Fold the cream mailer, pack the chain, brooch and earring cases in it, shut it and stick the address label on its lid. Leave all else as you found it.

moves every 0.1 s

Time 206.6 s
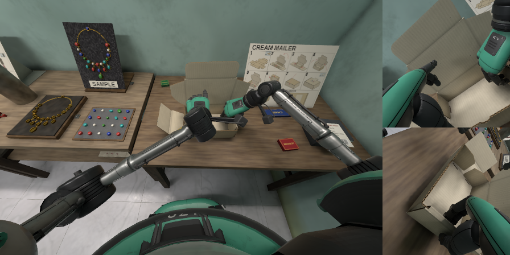C554 R548620346518596522402519500011t513534623i522560624m504560624r490543556l478542551e604575267 L510596333505595531496531405096t520518621i527355596m505396623r488386617l472388597e434591266 E493549

L512496498512521500500i500499498e474495499
L511495498511521500500i500499499
L508496498508515500500
hold
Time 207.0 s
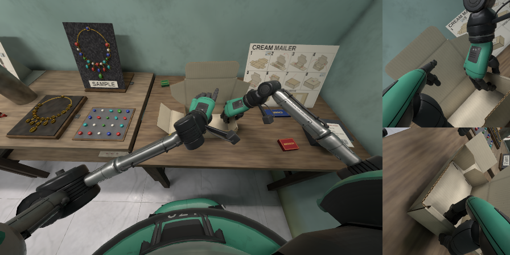C554 R548620346518596522402519500011t513534623i522560624m504560624r490543556l478542551e604575267 L515594333512590541473543414096t520518621i527355595m505396623r488386617l472388597e425589266 E493549

hold
Ri499482492m501484492
L500500500500501500500
hold
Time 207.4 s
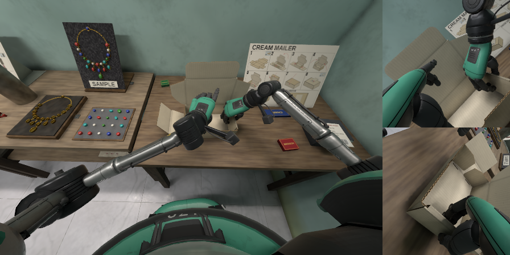C554 R548620346518596523402519500010t515535623i524560624m505560624r490543556l478542551e604575267 L515594333513590542472544415096t520518621i527355595m505396623r488386617l472388597e424589265 E493549

L499500500500500500500
R500499499
L500500500
hold
hold
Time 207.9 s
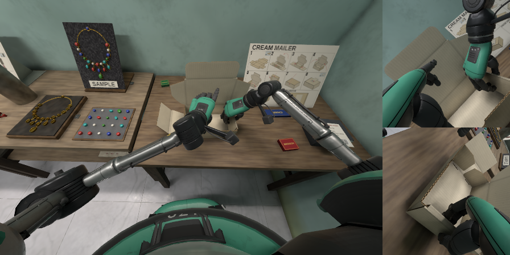C554 R548620346518596523402519500010t515535623i525560624m505560624r490543556l478542551e604575267 L515594333513590542472544415096t520518621i527355595m505396623r488386617l472388597e424589265 E493549

hold
Lt509494502m500499500
Lt539468501m500492499r500496499
Lt556437486m500471494r498487494l497497498
Lt543413466m500464489r497482491l494496496
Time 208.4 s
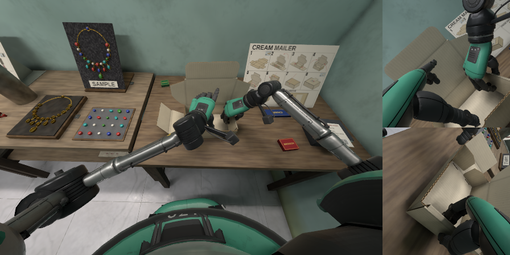C554 R548620346518596523402519500010t515535623i525560624m505560624r490543556l478542551e604575266 L515594333513590542472544414096t561487621i527355595m504383622r487380615l471387596e424589265 E493549

Lt501413455m500470487r496478485l490489489
Lt480442468m500483488r497486489l492492492
Lt485476485m500492492r498492492l495493492
Lt492494498i498506507m500499499r499497497l498499499
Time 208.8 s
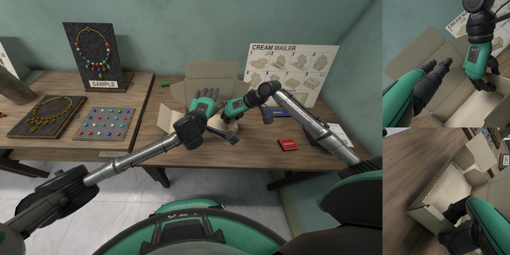C554 R548620346518596523402519500010t515535623i525560624m505560624r490543556l478542551e604575266 L515594333513590542472544414033t564401576i527355595m504351606r483358601l461378587e424589265 E493549

Lt496508508i492530525m499525515r500513510l499503503
Ri496481492 Lt489522513i490562532m499578513r502555521l503531518
Lt479535510i494579521m501594479r506592495l512568508
Lt468542497i498560505m503568453r507580454l516574474
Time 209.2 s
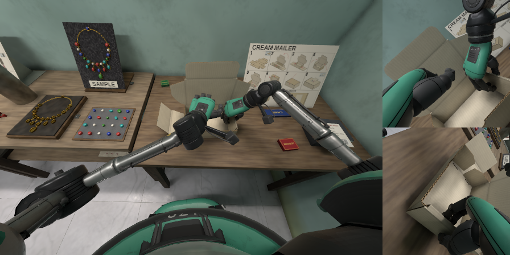C554 R548620346518596523402519500010t515535623i525560624m505560624r490543556l478542551e604575267 L515594333513590542472544414000t553415589i517402626m503410623r484398619l463400602e424589265 E493549

Lt474533492m502526460r504540448l510546457
Lt483520493l506511469
Lt492508498i501504499m500501494l503501490
Rt505532484m500486492 Lt496502498l501500495
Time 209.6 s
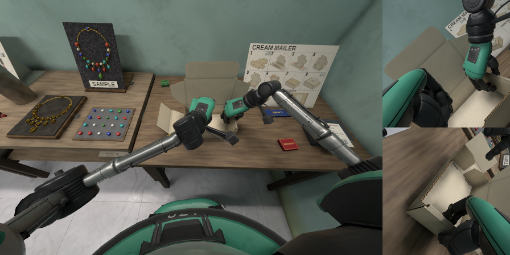C554 R548620346518596523402519500010t515535623i525560625m505560624r490543556l478542551e604575267 L515594333513590542472544415000t523455583i517450625m506456575r490460566l477461563e424589265 E493549

Rt504526489i496485493m500489495 L508502497504503498500t499501498l501500497
Rt503520492i496487495m500491496 L520505493510506495500t499500498
Rt503517494i497489496m500493497 L527507490514508493500
Rt502514495i498490496m501494497 L530507488514509493500
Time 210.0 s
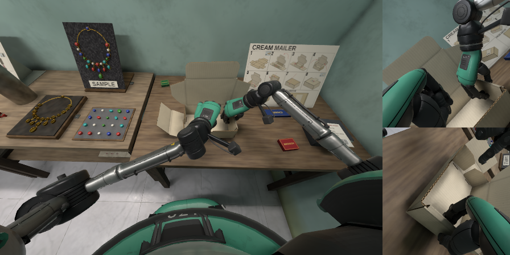C554 R548620346518596523402519500011t515534623i523561625m505560624r490543556l478542551e604575267 L522596331522583551469555423000t521456581i518451625m506456574r490460566l478461560e425591262 E493549

Rt502513496i499491496m501495498 L531509489514509494500e506508490
Rt502512497i499492497 L533511492514509494500e511507492
Rt502511497m500496499 L534513497510507495500e519507495
L534516502e526506499
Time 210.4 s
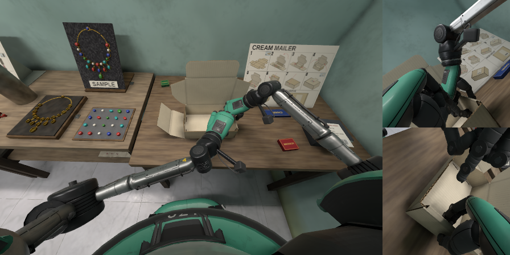C554 R548620346518596523402519500012t515533624i523561624m507560624r490543556l478542551e604575267 L537600329535571562466571438000t521456581i518451625m506456574r490460566l478461560e430594259 E493549

Rt501511497i498493498m499497499 L528517505502501499500
L520517505
Rt501512496i499491497m500495498 L511516503
L504514501
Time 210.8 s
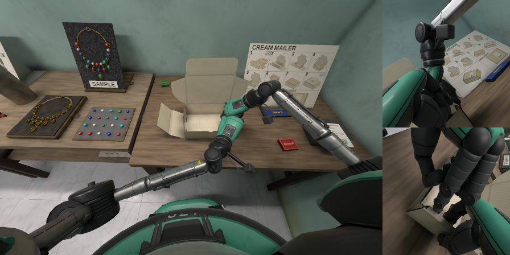C554 R548620346518596523402519500013t515533624i523561625m506560625r490543556l478542551e604575267 L546607330536569563466572440000t521456581i518451625m506456574r490460566l478461560e439596258 E493549

L500512500
Rt501512497 L499512500i500501500
L499510500499500500500
L499509501i500504499
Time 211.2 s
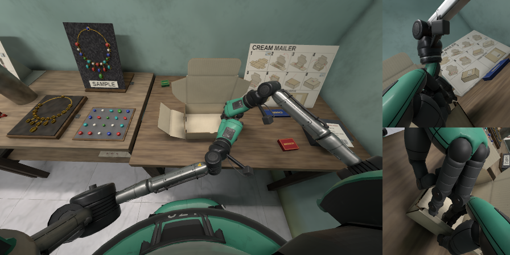C554 R548621346519596523402519500012t515532624i523559624m507560625r490543556l478542551e604575267 L546610330537568563466573440000t521456581i517447626m506456574r490460566l478461560e440597257 E493549

Li500505499
Li500506498
Li501507498
L499510502i501510497
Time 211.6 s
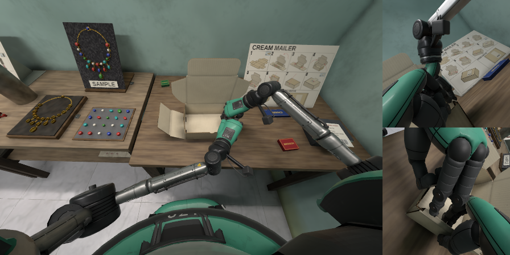C554 R548621346518596523402519500012t514533624i523559624m507560625r490543556l478542551e604575267 L546610330537568563466573440000t521456581i516446626m506456574r490460566l478461560e440597257 E493549

L499513502
L499515502
Rt503514496m499495499 L499516502
L499516503
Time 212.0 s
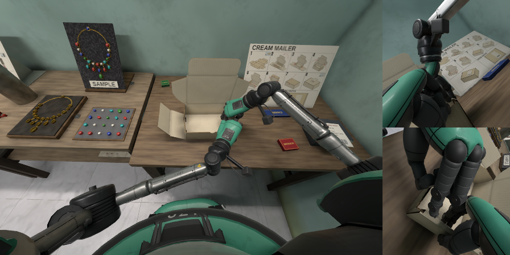C554 R548621346519596523402519500011t514533624i523559624m507559625r490543556l478542551e604575267 L546611330537568563467574441000t521456581i516443627m506456574r490460566l478461560e440597256 E493549

hold
Li502514496
Li503516495
Li503517495
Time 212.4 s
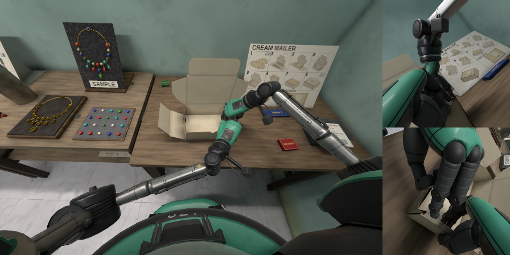C554 R548621346519596523402519500011t514533624i523559624m506560626r490543556l478542551e604575267 L546611330538567564467574441000t521456581i516442627m506456574r490460566l478461560e440597256 E493549

Li503519494
Li503521493
L498516502i504521493
L498519502i504522492e500499502
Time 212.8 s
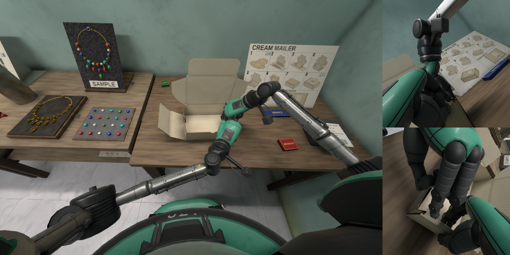C554 R548621346519596523402519500010t514534624i523559624m506560626r490543556l478542551e604575267 L546611330538567564467574442000t521456581i516442627m506456574r490460566l478461560e440597256 E493549

L498522502i504524491
L499522502i502530489
Ri499494499m500494497 L497522503i504531488
Rt503513496i499494499m500493497 Li507533487
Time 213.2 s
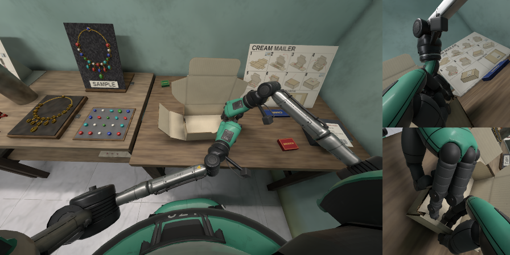C554 R548621346518596523402519500009t514534624i523557624m506559625r490543556l478542551e604575267 L546612330539566565468575443000t521456581i515440627m506456574r490460566l478461560e440597257 E493549

Li507534486
Li507535485
Li507536485
hold
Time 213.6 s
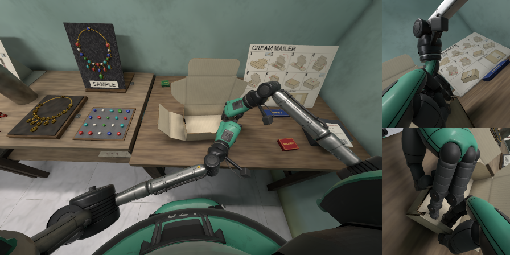C554 R548621346519596523402519500008t514535624i523557624m507558625r490543556l478542551e604575267 L546612330539566565468575443000t521456581i515440627m506456574r490460566l478461560e440597257 E493549

Li508536484
L499524503
L498526503i508536484
L498527503i508537483
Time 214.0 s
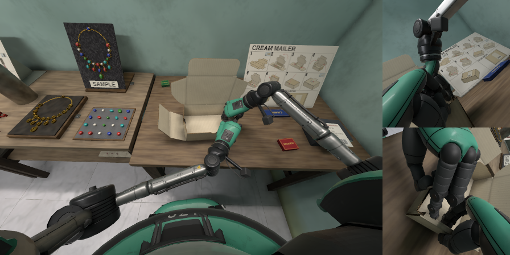C554 R548621346519596523402519500007t514535624i523556624m507558625r490543556l478542551e604575267 L546612330539565565468576443000t521456581i515441627m506456574r490460566l478461560e440597256 E493549

L497528503
Li508538482
hold
L498528504
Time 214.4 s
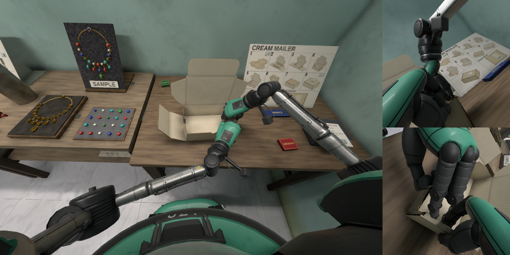C554 R548621346519596523402519500007t514535624i523556624m507557625r490543556l478542551e604575267 L546612330539565565468576443000t521456581i515440627m506456574r490460566l478461560e440597256 E493549

hold
Rt504513495m499496498
hold
hold
R499498501 L497527504
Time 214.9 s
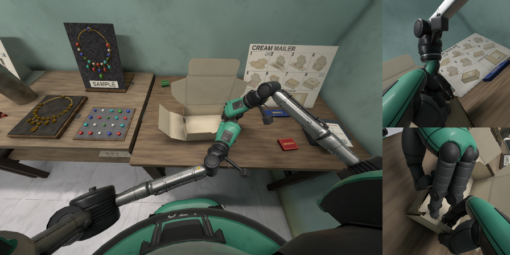C554 R548621346519596523402519500006t514535624i523556624m506557625r490543556l478542551e604575267 L546612330539565565468576444000t521456581i515440627m506456574r490460566l478461560e440597256 E493549

L495527504
R498498501 L494527503
L494526503
R498499501 L494526503
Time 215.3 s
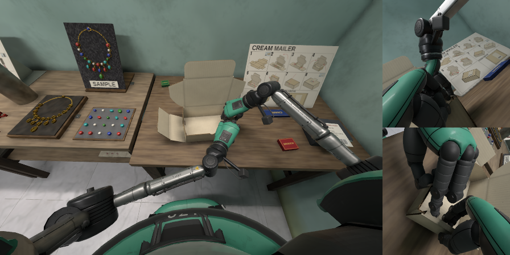C554 R548620346519596523402519500006t514536624i523556624m506557625r490543556l478542551e604575268 L545612330539565565468576443000t521456581i515440627m506456574r490460566l478461560e439597256 E493549

R498499501t503512496 L494525503i508539482
L494525503
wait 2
Rt504516494i499494497m500494497
Rt505528487i498488495m500488494r500500501l500500501
Rt507537480i498484492m499484491
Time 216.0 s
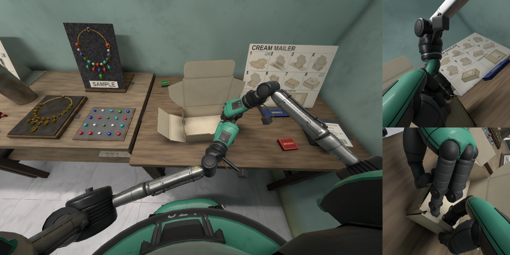C554 R547621346519596523402519500004t514536623i523555624m507556624r490543557l478542551e604575268 L544613330539565565468576443000t521456581i515438628m506456574r490460566l478461560e438597256 E493549

L494525504
R498500501t507538479i496484492m499483491r500500499l501500499
R499502501i494485493 L494526504
R499503501
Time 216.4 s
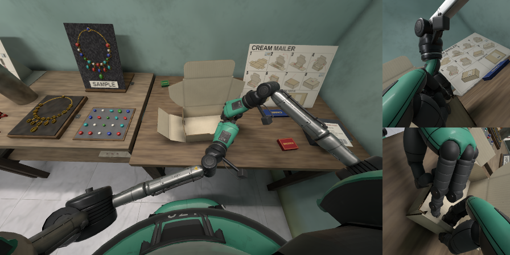C554 R547621346518596523402519500003t514536623i522554623m505556624r490543556l478542551e604576268 L544613330539565565468576443000t521456581i515438628m506456574r490460566l478461560e438597256 E493549

R499505501
hold
R499505501
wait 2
L494514504
L494502505
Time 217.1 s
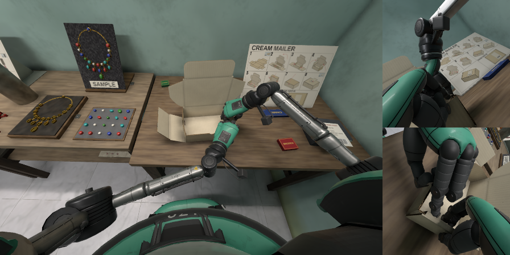C554 R547621346518596523402519500003t514536624i524553623m506555624r490543556l478542551e604576268 L544613330539565565468576443000t521456581i515437628m506456574r490460566l478461560e437598256 E493549

L497488504i505523488
L499477499i503513492e496494509
L493472496e490494508
L485476497499501500500t500499500i502509494e482494506
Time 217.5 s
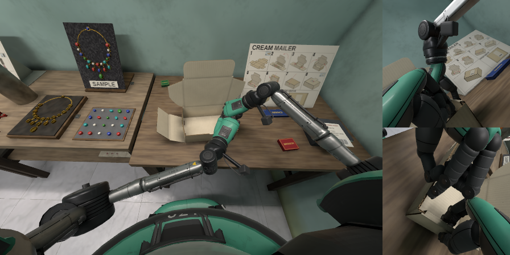C554 R547621345518596523402519500003t514536624i524553623m506555624r490543556l478542551e604575267 L542608330536569563466572440000t521457581i520467618m506456574r490460566l478461560e435596258 E493549

L472485507497506501500i498491505e466487510
L465494518495512502500i498491505e453476518
L467503531493519502500i498492504e453463529
L473510541492523502500i499496502e462449541
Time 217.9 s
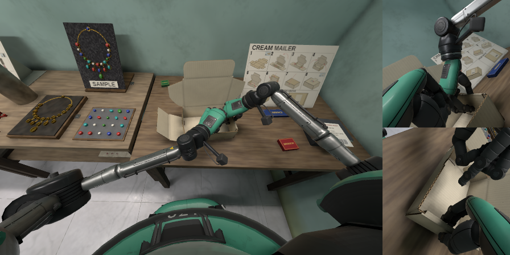C554 R547621346518596523402519500003t514536624i524553623m506555624r490543556l478542551e604576267 L530603335544574552454568442000t521456580i518457623m506456574r490460566l478461560e418586266 E493549

L476511547491524502500i499496501
L477509546491522502500
L483504532494514501500
L491500514
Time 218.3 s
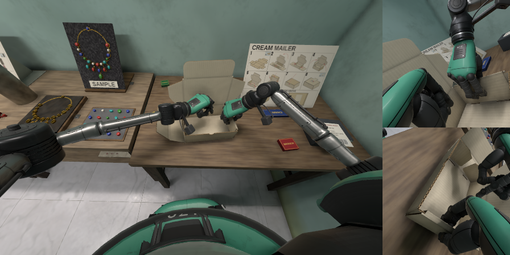C554 R547621345518596523402519500003t514536624i524553623m506555624r490543556l478542551e604575267 L522607351554579529437561451000t521456580i518455623m506456574r490460566l478461560e412563282 E493549

hold
hold
hold
hold
L501502501
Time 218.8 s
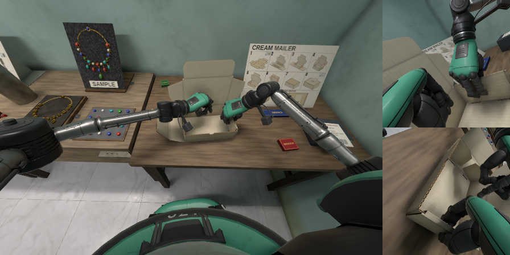C554 R547621346518596523402518500003t514536624i524553623m506555624r490543556l478542551e604575267 L521607352554579528437560452000t521456580i518455623m506456574r490460566l478461560e412561283 E493549

L501502502
hold
hold
hold
R500503500t505534483i496488495m499486492
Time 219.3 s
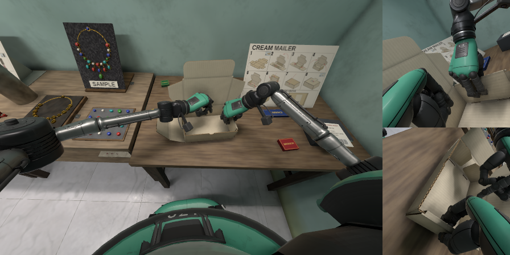C554 R547621346518596523402518500003t514536624i524553623m506555624r490543556l478542551e604575267 L521607352554579528437560452000t521456580i518455623m506456574r490460566l478461560e412561283 E493549

R500501499t504530486i497490496m500487493
R500500500t505528488i498491496m501488494
Rt505526489m502489494
Rt504524490i498491496m499490495
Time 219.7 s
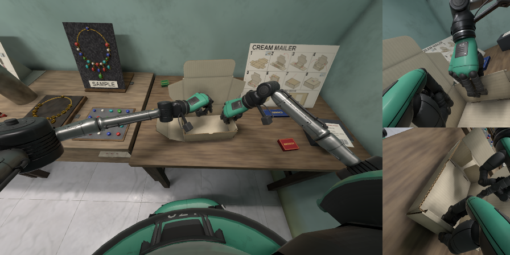C554 R547620345518596522402519500004t514536624i523554624m506556624r490543556l478542551e604575266 L521607352554579528437560452000t521456580i518455623m506456574r490460566l478461560e412561283 E493549

hold
Rt504523491i498492497
Rt504522491m500491495
Rt503521492i499493497m500492496
Rt503518494i499494498
Rt503517494m499493497
Rt503516494i499495498m499494497
Rt503515494
Rt502514495i500496498
Rm500494498
Rt502514496i499496499
hold
Rt502512496m499495497
Rt502511497i500497499m499495498
Rt502510497m500496498
R500501500t502509497i500498499
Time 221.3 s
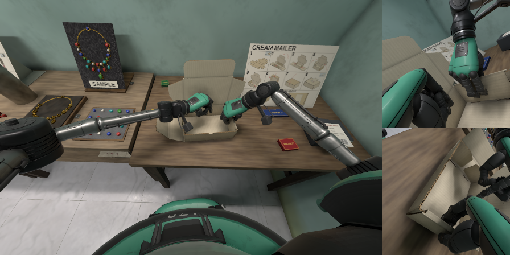C554 R547621345518596523402519500005t514535624i524555624m506556624r490543556l478542551e604575267 L521607352554579528437560452000t521456580i518455623m506456574r490460566l478461560e412561283 E493549

hold
Rm500497499
Rt502508498i499499500
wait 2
Rt501507498
Rt501506498m500498499l500500501
Rt501505499i500499500r500500501
Rr500499502l500499502
Rt501504499i501500500m500499500l501499502
Rr500499502
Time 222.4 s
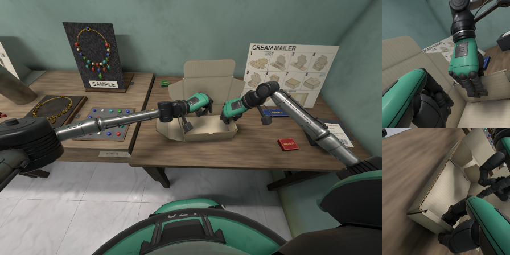C554 R547621345518596523402519500007t514535624i524556625m506557625r490542558l478541553e604575267 L521607352554579528437560452000t521456580i518455623m506456574r490460566l478461560e412561283 E493549

hold
Rl500500501
Rt501503500
R500500499t500501500m500499500
R500499499t500499500i500501500m500501500l500500499
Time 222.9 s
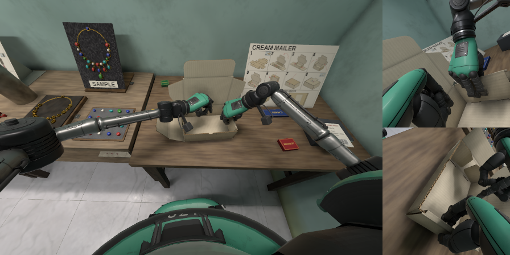C554 R547620345518596523402519500008t514534625i524557625m506557625r490541559l478541554e604575267 L521607352554579528437560452000t521456580i518455623m506456574r490460566l478461560e412561283 E493549

Ri500502500
Rt500499500i500502500m500502500
Rt500498500i500503500m500503500
Rt500497499i500503500m500503500
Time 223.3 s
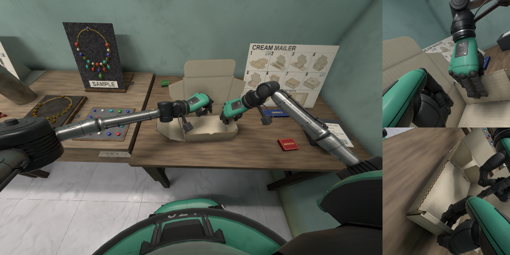C554 R547620345518596523402519500013t514531625i524559625m507560625r490541559l478541553e604575266 L521607352554579528437560452000t521456580i518455623m506456574r490460566l478461560e412561283 E493549

Ri500503500m500503500
hold
hold
hold
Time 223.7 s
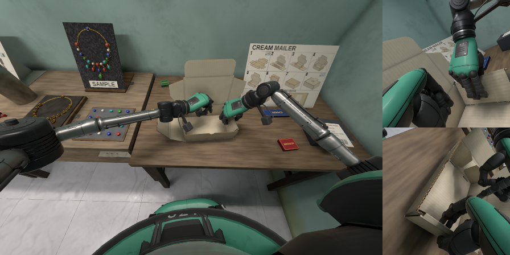C554 R547620345518596522402519500019t514529624i524563625m507563625r490541559l478541553e604575267 L521607352554579528437560452000t521456580i518455623m506456574r490460566l478461560e412561283 E493549

Rt501502500i499501500r500499507l501498507
Rt501506499i499499500m500498499r500499506l501499506 L494499500499495501500
Rt502510498i499496500m499496499r500500501l501500501 L482498499498487502500
Ri500496499r500500497 L473496498498480504500
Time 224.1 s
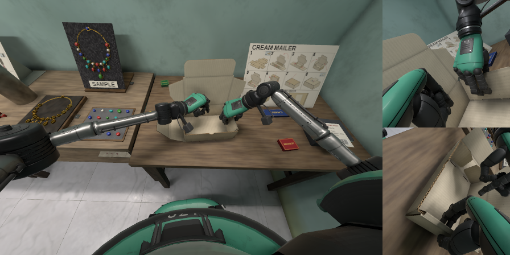C554 R547620345518596522402519500014t515533624i523562625m506562625r490541563l479540557e604575266 L516607352548581533442558443000t521456580i518455623m506456574r490460566l478461560e409563280 E493549

Rt501507498i500496499m500496499r500500497 L470496499498478505500
Rm500496499r500500497l501501498 L470496499498478505500e488512483
Rt500505499l501501498 L471497500498477504500e491509487
Rr500501497l500500498 L471497500498477504500e495507490
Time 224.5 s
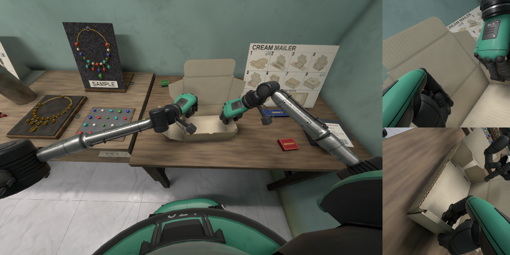C554 R547620345518596522402519500012t515534623i524561625m506561625r490541560l479540554e604575266 L504605352533584542458553426000t521456580i518455623m506456574r490460566l478461560e404568273 E493549

Ri499497499l500500498 L471497500497478505500
Rm500496498r500501497l500500498 L471496500497478505500
L471497500497477505500
L478497500498482504500
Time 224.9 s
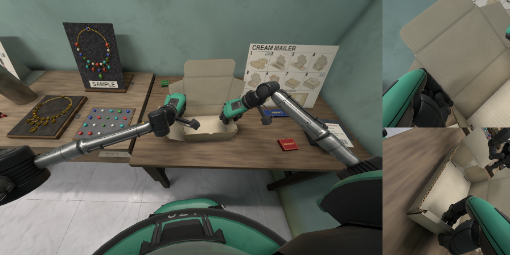C554 R547620345519596522402519500012t514534624i523560625m506560625r490542557l479540552e604575267 L489604352510588546484547413000t521456580i518455623m506456574r490460566l478461560e403571270 E493549

Rt500506499m500496499r500501499l500501499 L490499500
L498500500500498501500
hold
hold
hold
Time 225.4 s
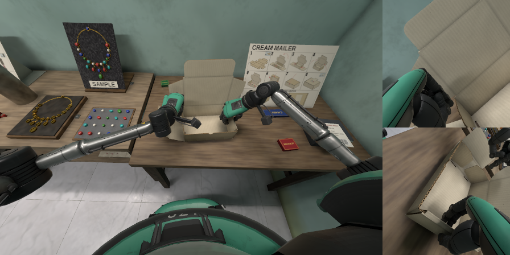C554 R547620345518596523402519500011t514534624i523560625m506560625r490543556l478541551e604575267 L488604352507588546487547413000t521456580i518455623m506456574r490460566l478461560e404571270 E493549

L500499500
L500498500
hold
hold
hold
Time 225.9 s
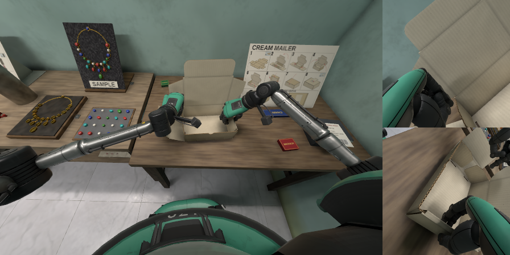C554 R547620345519596523402519500011t514534624i523560625m506560625r490543556l478541551e604575267 L488604352507588546487547413000t521456580i518455623m506456574r490460566l478461560e404571270 E493549

L499505502
L499510503
L499512503
L499511502
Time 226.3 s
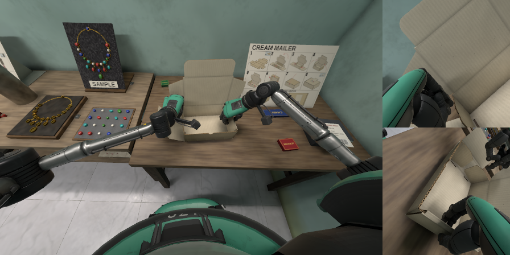C554 R547620345519596523402519500011t514534624i523560625m506560625r490543556l478541551e604575267 L487607353507588546487547413000t521456580i518455623m506456574r490460566l478461560e404572270 E493549

L500508498
L500506495
L500506495
L500506495e499500500
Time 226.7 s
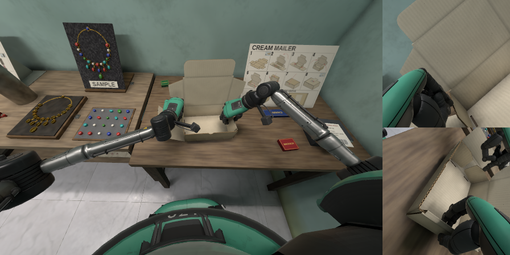C554 R547620345519596523402519500011t514534624i523560625m506560625r490543556l478541551e604575267 L487610352507588547487547413000t521456580i518454624m506456574r490460566l478461560e404574269 E493549

Li500498501
L500504499
hold
Rt499506498i500497500m500495498 Li499496501
